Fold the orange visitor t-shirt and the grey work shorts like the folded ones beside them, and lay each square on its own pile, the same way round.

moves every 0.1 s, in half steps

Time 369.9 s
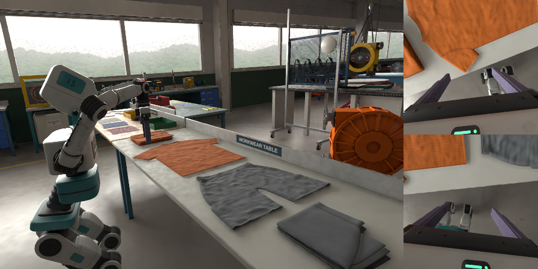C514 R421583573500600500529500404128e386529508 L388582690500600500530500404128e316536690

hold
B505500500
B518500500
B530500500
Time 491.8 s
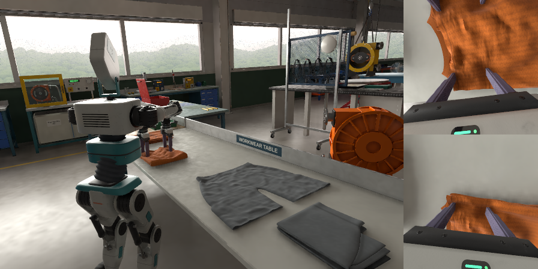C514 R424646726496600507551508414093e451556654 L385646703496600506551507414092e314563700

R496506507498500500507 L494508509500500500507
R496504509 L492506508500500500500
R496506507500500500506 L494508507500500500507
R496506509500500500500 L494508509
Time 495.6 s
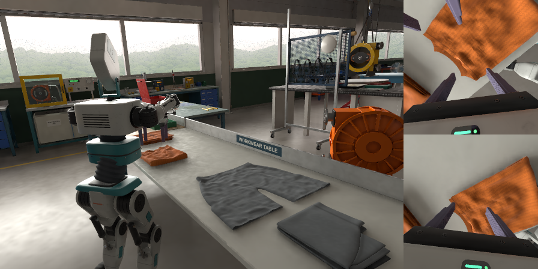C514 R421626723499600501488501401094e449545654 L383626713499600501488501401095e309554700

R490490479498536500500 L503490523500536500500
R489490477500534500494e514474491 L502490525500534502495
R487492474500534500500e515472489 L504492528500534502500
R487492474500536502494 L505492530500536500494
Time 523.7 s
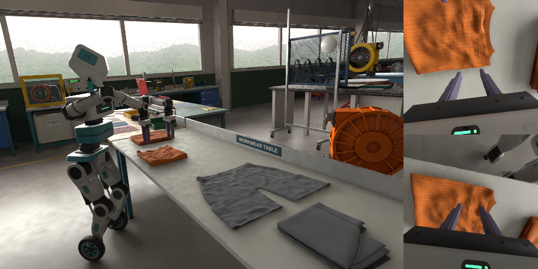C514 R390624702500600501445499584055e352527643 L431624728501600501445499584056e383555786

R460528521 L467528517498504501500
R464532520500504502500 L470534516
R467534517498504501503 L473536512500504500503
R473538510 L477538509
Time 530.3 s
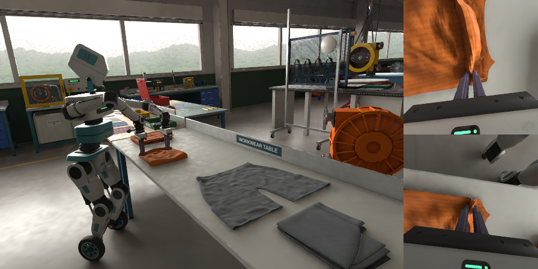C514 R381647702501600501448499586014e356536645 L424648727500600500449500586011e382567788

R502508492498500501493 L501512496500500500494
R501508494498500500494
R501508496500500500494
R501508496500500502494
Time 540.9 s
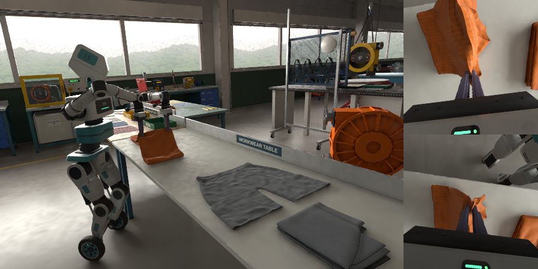C514 R384609695500600500449500586010e345517636 L428609721500600500448500586007e383548781

R504482493 L504482493
R504478493 L504478493
R504474491 L504474491
R504472491 L504470491
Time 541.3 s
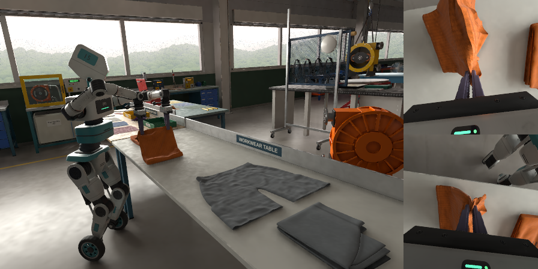C514 R385604694500600500449500586010e343516635 L428604719500600500448500585007e383546778

R504468491 L504468491
R504468491 L504468491
R504468493 L504468491
R504468493 L502466492
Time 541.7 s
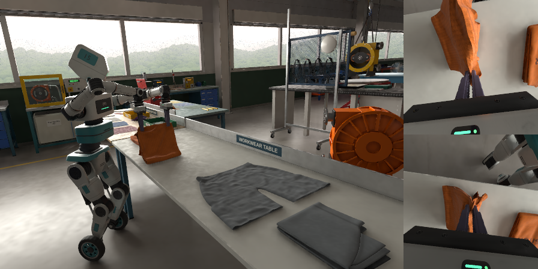C514 R386597692500600500449500586010e341514633 L430597717500600500448500585007e382543774

R501466494 L501468496
R499466496498500500500 L500466498
R499468498 L499466498
R498468500 L499468498
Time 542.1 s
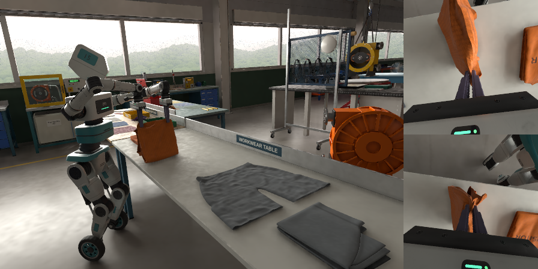C514 R386590691500600499449501586010e340512633 L429590717500600500448500585007e381539771

R500466500 L499468498
R498466500 L498466500
R496468501 L496466501
R496466501 L496466501
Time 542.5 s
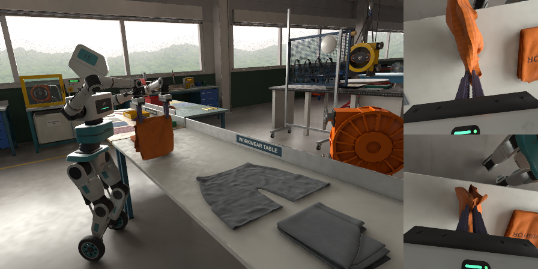C514 R386583691500600499449501586010e338509633 L429582716500600500448500586007e380535769

R496466501e487482503 L494468501
R494468501 L494468501
R493468503 L493468503
R493468504 L493468504
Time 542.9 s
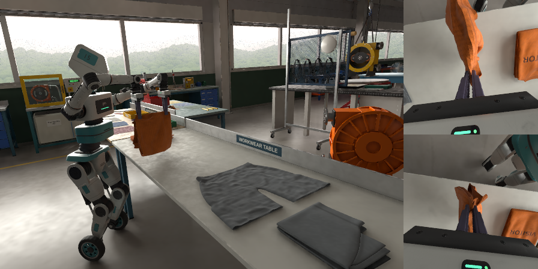C514 R385575691500600499449501586010e336506634 L428575717500600500448500585007e379532768

R493472503 L495472505e492478500
R493474503 L495476503
R493480503 L495480503
R495486503 L495486503
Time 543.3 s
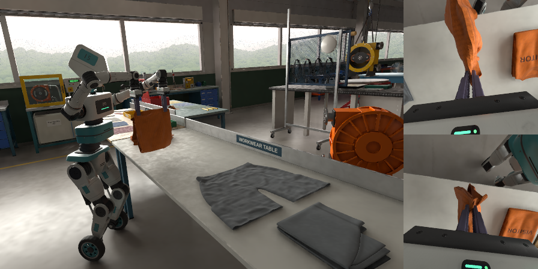C514 R383570692500600499449501586010e334504635 L426570717500600500448500586007e377528768

R497490503 L498490501
R500492502 L498492501
hold
hold
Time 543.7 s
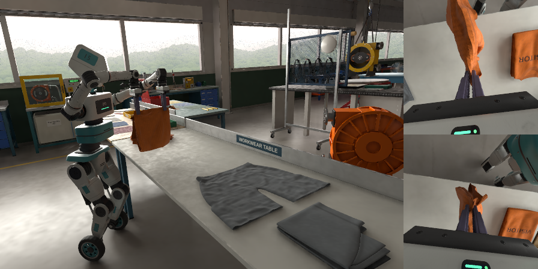C514 R383568692500600499449500586010e334504635 L426568718500600500448500586007e377527768

hold
hold
hold
hold
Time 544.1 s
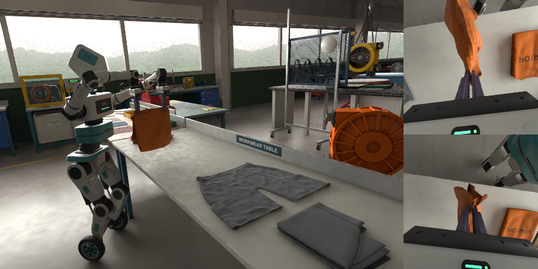C514 R383568692500600499449501586010e334504635 L426568718500600500448500586007e377527768

hold
hold
hold
hold
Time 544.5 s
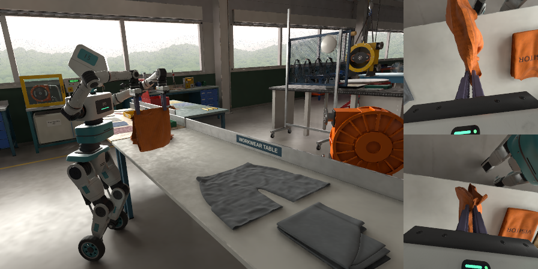C514 R383568692500600499449501586010e334504635 L426568718500600500448500585007e377527768

hold
hold
hold
hold
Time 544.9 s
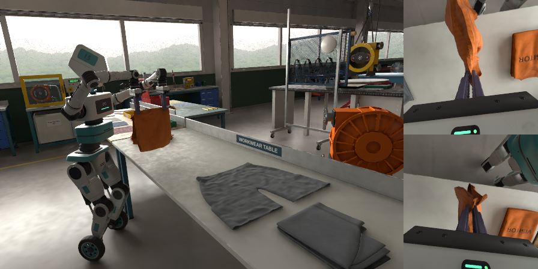C514 R383568692500600499449501586010e334504635 L426568718500600500448500586007e377527768

hold
R498500501500498500500 L498500501
R494500501 L493500504500498498500
R491498502500496500500 L489500510500496500500
R489498504502494500500 L485500513500494500500e503494530
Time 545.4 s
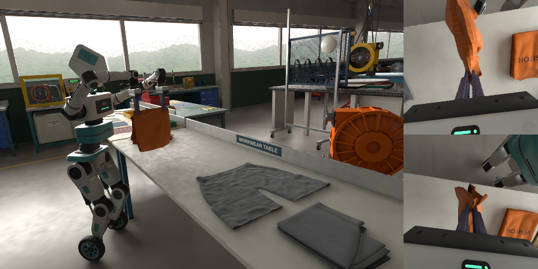C514 R382568692500600499447501585010e334504635 L425568719500600500447500585007e378528771

R485500505500492500500 L478500515500492500500e501488541
R480500506500490500500 L471498520500490500500e499484547
R478498507500488500500 L465500527500490500500e496484552
R475500509502486500500 L461500528500488500500e493484556
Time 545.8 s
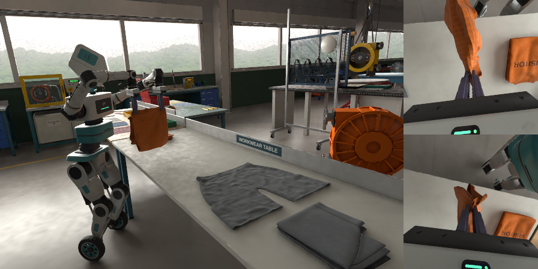C514 R378568693500600500441500581010e333503633 L419568723501600500441500581007e377524782

R473500510502486500500 L458500529500486502500e491486555
R471498510500486500500 L456498531500486502500e487482556
R471498512500484500500 L453500532500484502500e488486553
R473500512500484500500 L454500530500484500500
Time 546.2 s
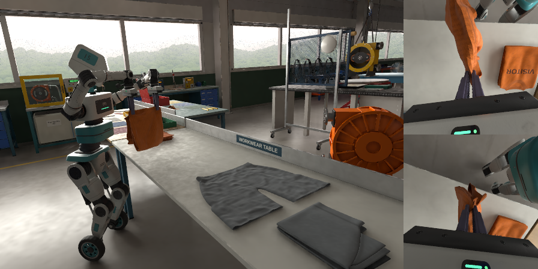C514 R372568696500600500432500574010e331503632 L409568730501600500433500574007e375521794

R473500512500484500500 L454500530500484500500
R473500510500484502500 L454498530500486502500
R473498512500484502500 L454500530501486502500
R473500512500484500500 L454500530501484502500
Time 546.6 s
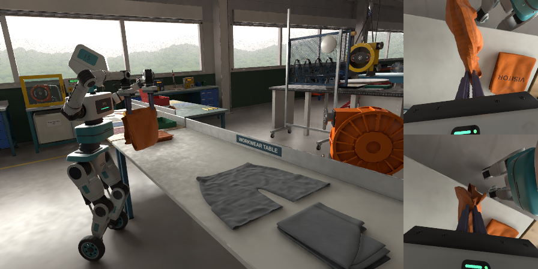C514 R366568698500600500424500565010e331502632 L399569736501600500425501566007e372521804

R473500512500484500500 L452500528500484502500e483494539
R474498513500484500500 L452498528500484500500e481492539
R474498513500484500500 L452500528500484500500e481496537
R474500513500486500500 L452500528500486502500e482498535
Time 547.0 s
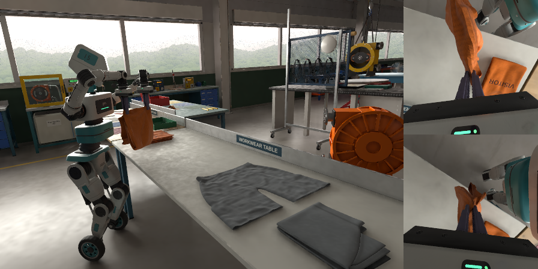C514 R360568701500600500417500556010e330502632 L388569743501600500417501556007e368520813

R474500514502486500500 L452500528501486502500
R474500514502484500500 L452498528501484502500
R474500514500484502500e496492507 L452500528500484502500
R476500515500484502500 L453500526500486500500
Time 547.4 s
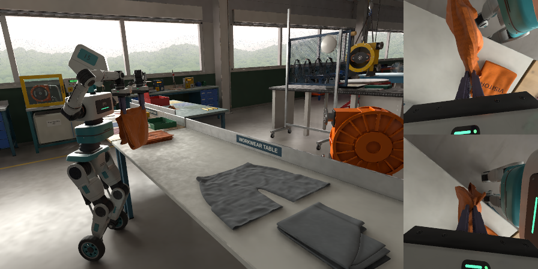C514 R354568704500600501411500546010e329501633 L378569749500600500411500546007e364520820

R476500515500484500500 L455500526500486500500
R477500511500486500500 L456500523500486502500
R481498512500488500500 L462498520500488502500
R485498511500490500500 L467498517502490500500
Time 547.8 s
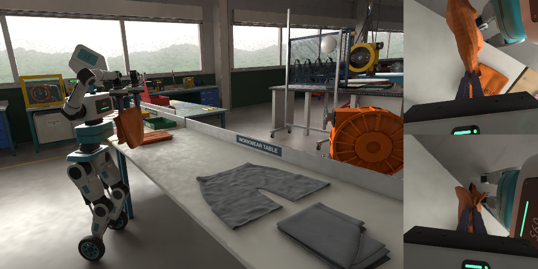C514 R349568707500600500407500536010e330500634 L368569754501600500407501537007e360520826

R488500509500492500500 L474500514502492500500e485492513
R488500506500492500500 L479500510500494502500
R493500504 L486500507500494502500
R497500503 L491500504
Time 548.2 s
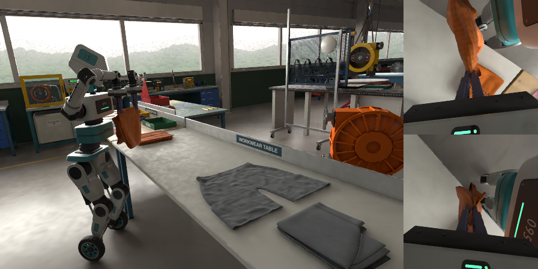C514 R347568708500600500405500532010e330500635 L364569756500600500405500532007e357520829

R498498501500498500500 L495500503
hold
R500500500
hold
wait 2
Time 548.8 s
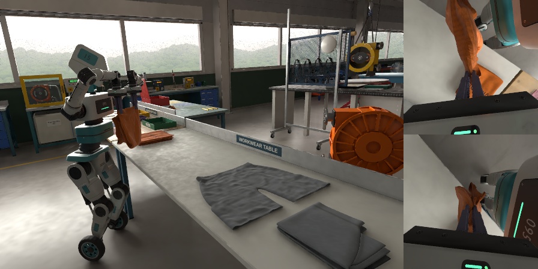C514 R347568709500600500405500531010e330499635 L363569756500600500405500532007e357520829

B500500505
B500500514
B500500525
B500500536
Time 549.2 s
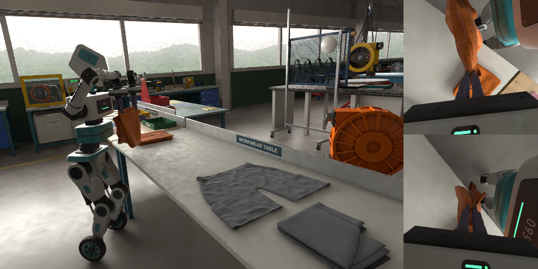C514 R348568712500600500403500526010e333499637 L361569761500600500404500527007e353520832

B500500546
L500500502 B500500554
B500500561
L500500502500498500500 B500500568
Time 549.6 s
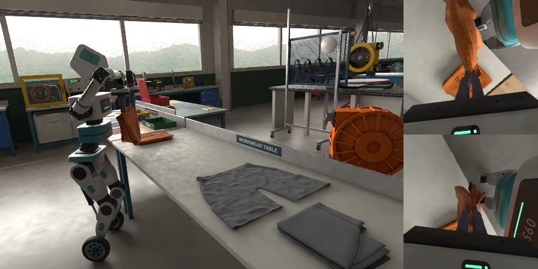C514 R349568724500600500400500509010e347499647 L354569774500600500400500510007e335520842

B500500573
R500498502 B500500576
B500500577
B500500578
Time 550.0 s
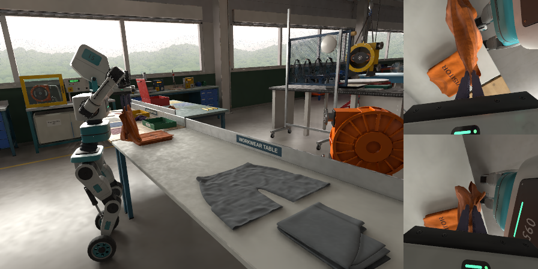C514 R347568740500600500401500485010e363499664 L340569790500600500401500486007e306520851

B500500577
B500500574
B500500569
B500500563
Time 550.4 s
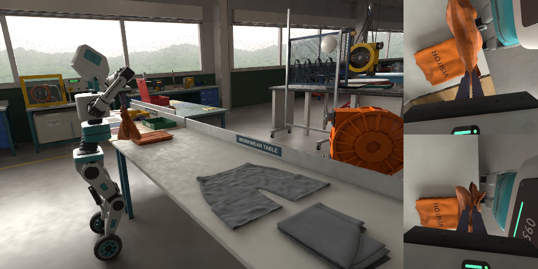C514 R343568754500600500407500464009e375499684 L325569801500600500407500464007e277520854

B500500556
B500500548
R500500498 L500498498502500500500 B500500538
B500500528
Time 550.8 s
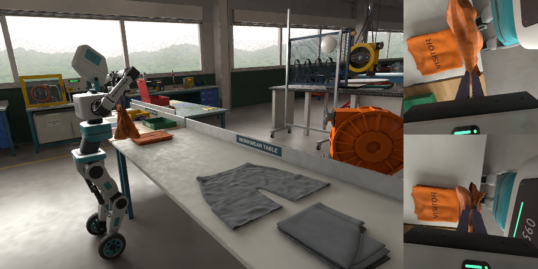C514 R338568762500600500412500452009e380499698 L314569806500600501412500452007e258519851

L502500499 B500500517
B500500507
hold
hold
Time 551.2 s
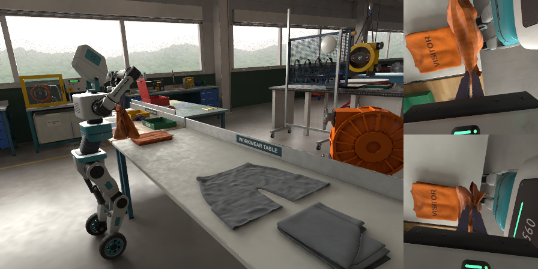C514 R337568763500600500414500450009e381499701 L313569807500600501413500450007e255519851

hold
hold
hold
hold
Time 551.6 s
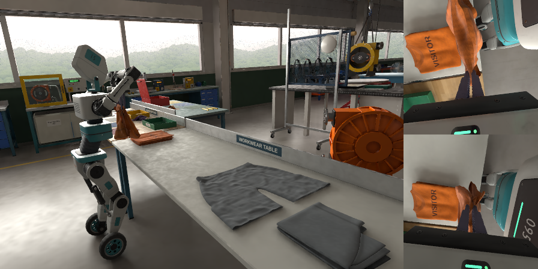C514 R337568763500600500413500450009e381499701 L313569807500600501413500450007e255519851

hold
hold
hold
hold
hold
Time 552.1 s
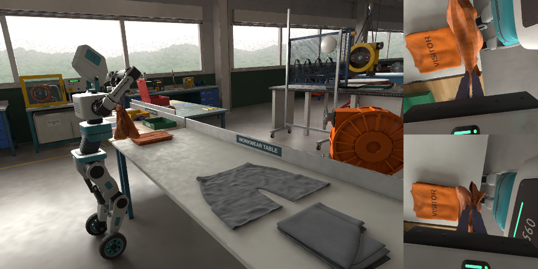C514 R337568763500600500413500450009e381499701 L313569807500600501413500450007e255519851

hold
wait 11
R500504500 L498504500
R498510500 L496510499
R498520500500498500500 L496518499500498500500
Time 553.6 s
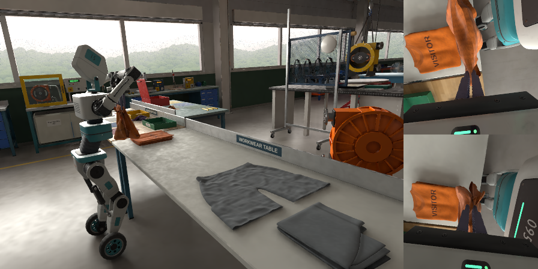C514 R337569763500600500413500450009e381500702 L312570807500600501413500450007e254520851

R496526499 L495526497
R496530499500498500500 L495530497498498500500
R498530500500498500500 L495530497
R496530499 L495530497500498500500
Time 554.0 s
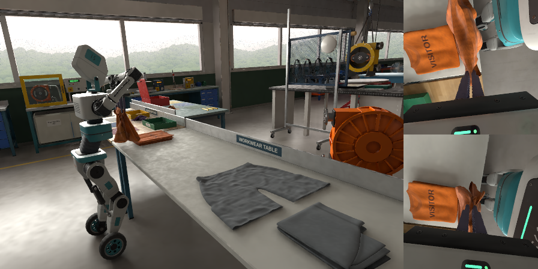C514 R337576763500600500414500449009e382501703 L311576806500600500414500449007e253523852

R496530499500498500500 L493530496500496500500
R496530499500496500500 L493530496
R498528500 L495526497
R498520500 L496520499
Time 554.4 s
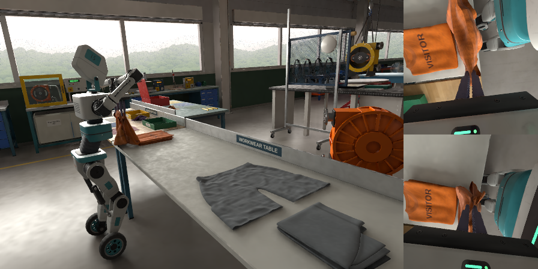C514 R336582763500600500415500447009e383503705 L310582805500600500415500448007e253525853

R498512500 L498512500500498500500
R500506500 L499506498
hold
L500500500
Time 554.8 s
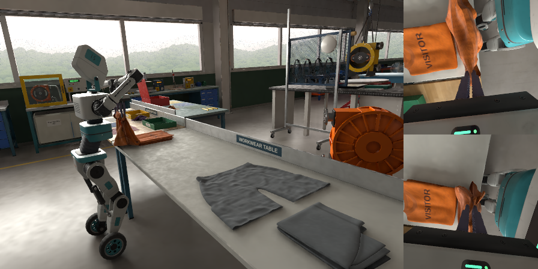C514 R336584762500600500415500447009e383504706 L309584805500600500415500447007e253526853

hold
hold
B501500501
B510500501
